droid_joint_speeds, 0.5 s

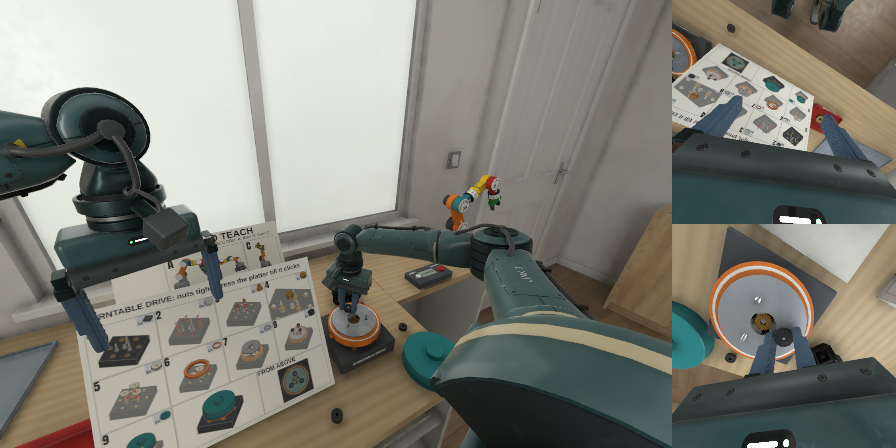R joints 76 69 -87 85 86 -80 82, 466 -444 93, 0 0 -100, 91 42 0, 24. L joints 110 2 -82 78 -72 102 -100, 412 -65 356, 0 0 -100, 0 100 0, 110. Torso joints 392. Base. Camera 98 -62 575, 68 -62 -40, -67 -74 0

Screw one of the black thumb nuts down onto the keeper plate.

[0.04, 0.00, -0.05, 0.01, 0.01, 0.02, -1.49, 0.67, 0.00, 0.00, 0.00, 0.00, 0.00, 0.00, 0.00, 0.00, 0.001, 0.000, 0.000, 0.000]
